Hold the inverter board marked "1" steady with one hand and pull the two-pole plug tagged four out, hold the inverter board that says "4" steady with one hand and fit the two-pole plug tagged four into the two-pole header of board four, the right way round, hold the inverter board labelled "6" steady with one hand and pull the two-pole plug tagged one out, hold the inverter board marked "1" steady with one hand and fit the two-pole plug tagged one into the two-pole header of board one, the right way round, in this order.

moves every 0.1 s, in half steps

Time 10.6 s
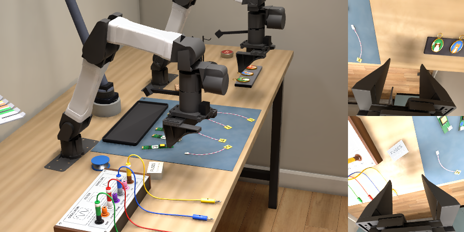C525 R494684594497600502541499591075 L553685730497600501541501591075

R500500500500500500460 L500500500500500500460
R498498506498496499460 L499502496500500500460
R492498516495492496460 L496502488499500502460
R482496534487484494460 L493504477501498503470
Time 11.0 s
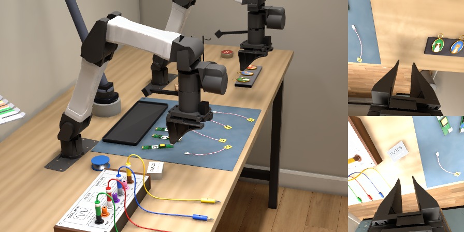C525 R493684596498600500538501593020 L553685729497600501541501591022

R475494555480474491476 L488504460
R470492577473466487500 L482504446501496503500
R466496590469462485500 L477504436
R462500595468460487500 L471506421501494503500
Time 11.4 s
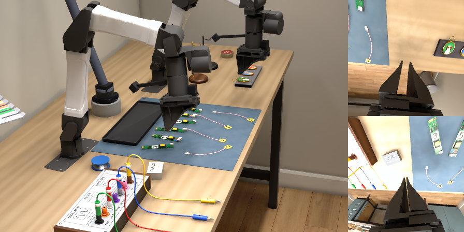C525 R488684612508598483515516597004 L549685718496600501539500592017

R464504596466460487500 L463506408501494503500
R467508594466460487500 L455506401501492504500
R468508595466460487500 L449508399501492504500
R472516596466458489500 L447510398501492504500
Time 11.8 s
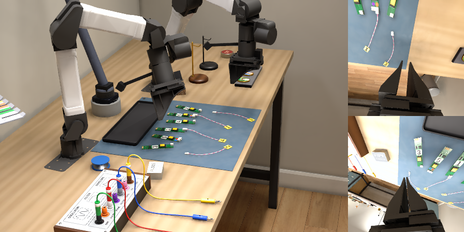C525 R482686632523591466490537592004 L540686699494600501534501594017

R476524597465458491500 L447512400501494504500
R482530597465458491500 L444514401501494504500
R492532601466458489500 L441518405501494503500
R498536590468460487500 L438522408499492502500
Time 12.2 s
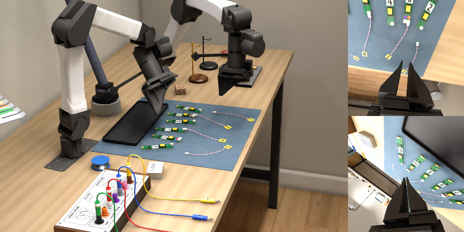C525 R480691651541580456469558575004 L529688681493600501530501595017

R502540577470464490500 L433524408499492502500
R507540555475470492500 L434528413499494502500
R509542530479476493500 L438532420499494504500
R510538516485482495500 L442536432501494504500
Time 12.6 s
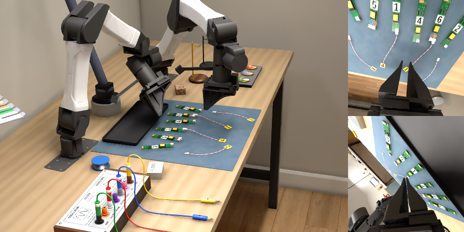C525 R481699661554570454459570559004 L517693665492600500526502597017

R506530502488488498500 L449538445503496505500
R504518499 L456540460503496503500
R501510496 L463542477505496504500
R499506497496498501500 L475532487
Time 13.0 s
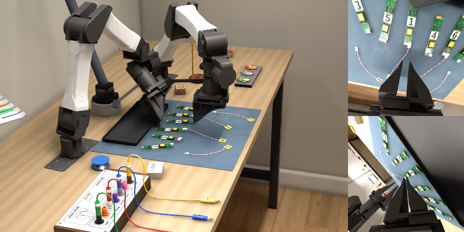C525 R482701661556569454458572555004 L509699658491600501523501597017

L483518494501498503500
L490510499
L494506500
L494500498499500502500
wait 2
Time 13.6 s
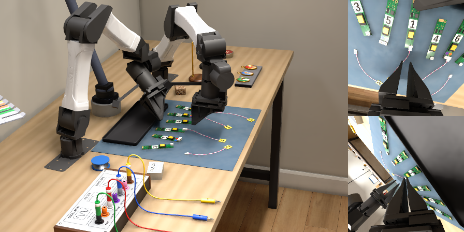C525 R482701661556569454457572555004 L508700658490600502523501597017

R499506497
R499510497497498503500 L494498498498500499500
R498514499 L492496499
R497522501497498508500 L488496504500498500500
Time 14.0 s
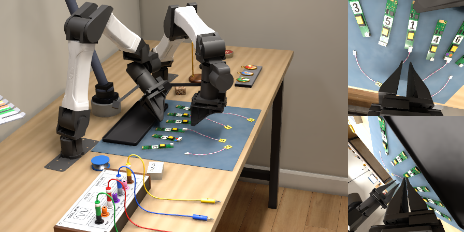C525 R482702661556569454457572555004 L508701658490599502523500597017

R498530499497498509500 L485496506
R497534501497496509500 L484496505499498497500
R498534499497496509500 L484496505499498497500
R499528497 L486500504499496497500
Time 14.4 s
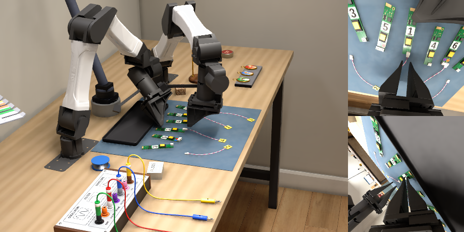C525 R482707662553571454452570553004 L505703660490599503521499598017

R499520497 L489506503501496498500
R498516499501500503500 L492514504503498499500
R496516505505502504500 L495520503504498499500
R491528509509504505500 L497522503
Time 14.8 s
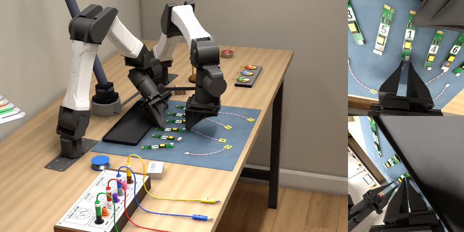C525 R482708662553571454452570553003 L504705660490599504519498598017

R484542516515504511500 L497524503
R480554521520506515500 L496524505
R475564525524508516500 L497520503
R474564527 L497516501
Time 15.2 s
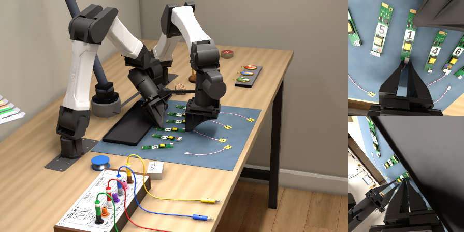C525 R482709662552573455451568554003 L503708661490599504519497598017

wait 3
R475564525524508516500
hold
R474564527
hold
hold
L497512503504498499483
hold
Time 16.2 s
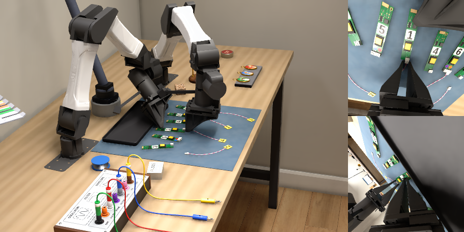C525 R482709662552573455451569554003 L503708661491599505519497598007

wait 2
L509508497499500496500
L530502487493500489500
L547496478487498481500
L565494469484496473500
L579492465481494468500
L590490463480494466500
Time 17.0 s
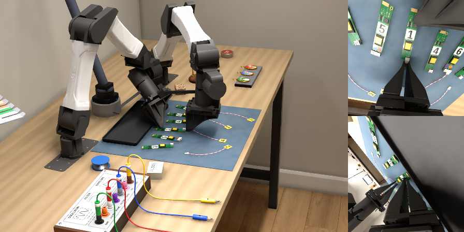C525 R482709662552573455451569554003 L505708660492600504518498598007

L595490460478492465500
L591488461478492465500
L547484478487496481500
L501484490495502496500
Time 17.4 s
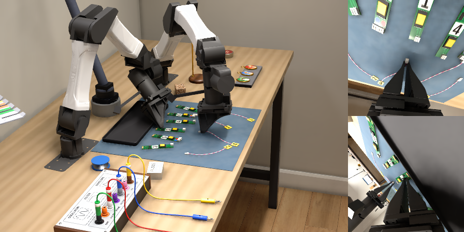C525 R482709662552573455451569554003 L515708656505600496515503599007

L491484497497502501500
L492486497497502501500
hold
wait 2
R483550520517506512500 L500488500497500501500
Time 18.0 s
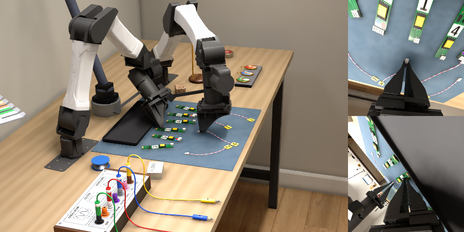C525 R482709662552572455451569554003 L515708657504600497515503599007

R489534513510504508500 L505488504499500502500
R498518506505502504500 L504480514501500504500
R503504499500500500500 L509472524502500507500
R504492501501500498500 L512472534501500509500
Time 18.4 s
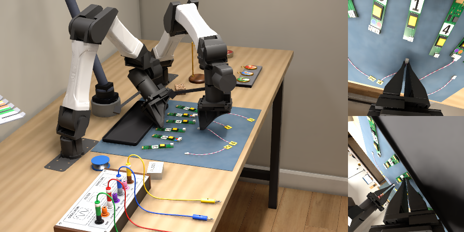C525 R482708662553571454451570552004 L515706660500600499515501599007

R506482506 L514474540501500509500
R510478520499498504500 L511478544501500509500
R517480537495494509500 L508484545501500509500
R522490547492492510500 L505490542501502509500
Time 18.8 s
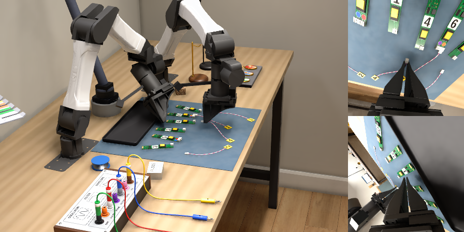C525 R484705665552572454449570550004 L518704667495600501515500599007

R523504550490490511500 L504494539502502507500
R518510546492490512500 L500496532502500507500
R515510537492494510500 L494496523500500506500
R510508527496496507500 L490496511
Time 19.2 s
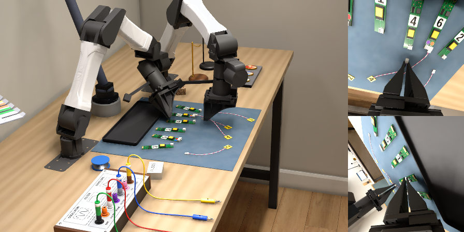C525 R489705674550572452442569544004 L518705674490599504516497599007

R506510519 L491494503
L496492499497500501500
hold
hold
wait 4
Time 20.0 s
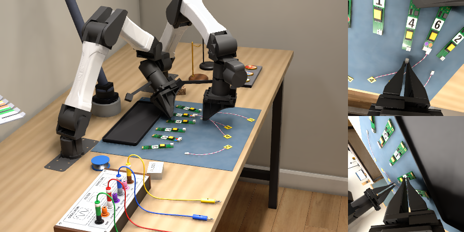C525 R489706675550572453442569543004 L517706674490599504516497599007

R497510501497498503500 L497494497
R496514501 L495494496
R496518501 L492498497498498499500
R496520499499498504500 L487500500499496502500
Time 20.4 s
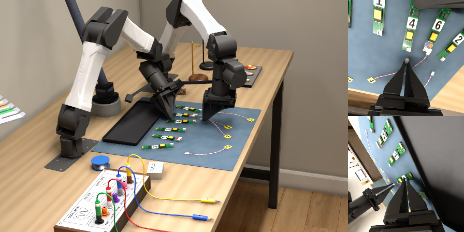C525 R489707675550572453441569543004 L516706674490599504515497599007

R495520496 L485500499
R494518498 L485498499498496499500
R496516501501500503500 L488496498
R497518503503502503500 L491494497498498499500
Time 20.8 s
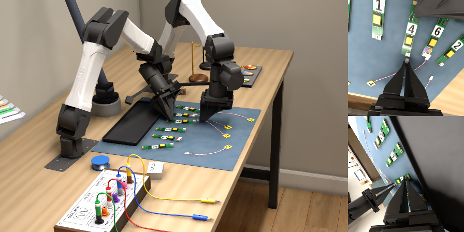C525 R489708675550573453441568543004 L514707675489599505513496599007

R491530508508502507500 L493492496
R483546513513504511500 L495492496
R477562520518508515500
R471574524522510518500
R470578526
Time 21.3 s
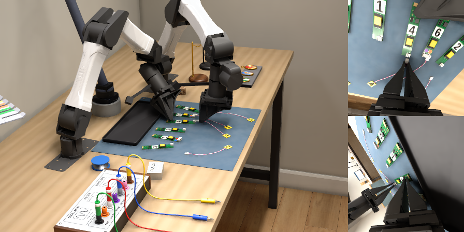C525 R489709676550573454441568544003 L514707675489599505513496599007

R471576524522510518500
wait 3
L494492500497498501500
hold
L494492500
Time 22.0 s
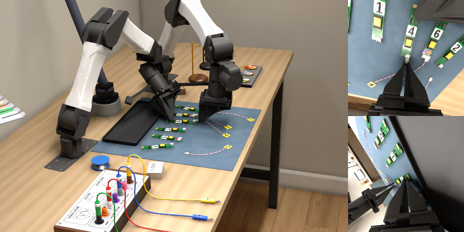C525 R489709676550573454441568544003 L513707675488599505513496599007

L496492499499500502500
L495504503501500503500
L493514502503500503500
L491516503504500506500
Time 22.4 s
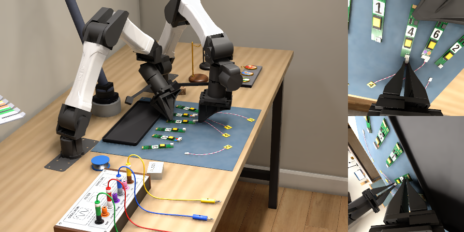C525 R489709676550573454441568544003 L513708675488599506513495599007

L485514508506500508500
L480512508507500511500
L473510510508500513500
L465506516510500516500
R472578527 L456504519511502518500
R472580527523510518500 L440496522511502525500
R475582530524510516500 L422488525511502529500
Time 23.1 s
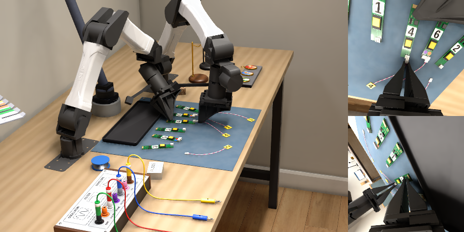C525 R489709675549573453441568544003 L513708676487599507513495599007

R481582532525510513500 L401480532515504537500
R490580530526510511500 L377474539519504544500
R500578532527508507500 L357466549523504550500
R508574532527508503500 L338460556529506558500
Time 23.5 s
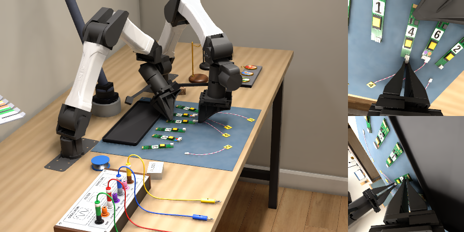C525 R489709675550573453441568544003 L512708676488599506513496599007

R512572534528510499500 L329456559532506563500
R515572532 L322454561533506566500
R515572532528510499500 L322454561
L324454560
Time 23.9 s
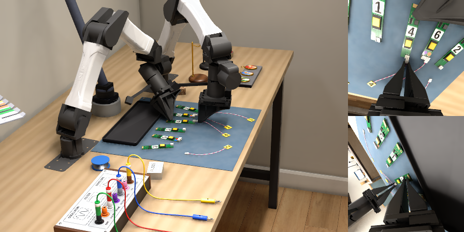C525 R489709675550573453441568544003 L512708676489599505513497599007

R508574534527510501500 L338460558534506564500
R499576534528510505500 L351466554533504559500
R485576531526510511500 L366470548530504556500
R473576529524510516500 L378474544527504551500
R472576528523510518500 L381476543525504551500
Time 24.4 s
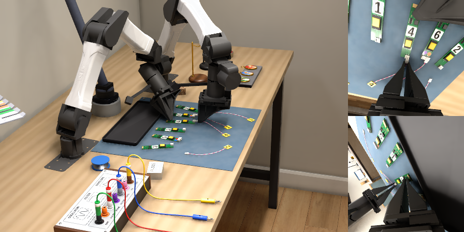C525 R489709675549573453441568544003 L512708676489599505513496599007

hold
R472576527
L381476543
L386476540524504548500
L410482529517504537500
L440488516511502525500
L469492504504502512500
L494496494499500502500
L500498494497500501500
